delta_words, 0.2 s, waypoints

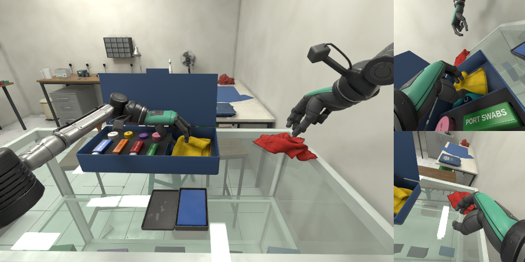R 259 212 422, -34 94 9, 27 0 96, 27, tips 15 26 124, 24 68 125, 6 68 125, -10 40 66, -22 39 60. L -54 305 514, 47 88 8, -88 48 -3, 22, tips 15 -28 124, 24 -66 125, 7 -65 125, -10 -40 66, -21 -39 59. Base. Head 0 23. Camera 366, 0 46 89, 100 0 0

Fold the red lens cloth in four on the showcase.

R close 1t500500500i500500500m500500500r500500499l501501499 L left 1 up 4 near 1 open 4t500502500i500498500m500498500r500500500l500500500 B500500500
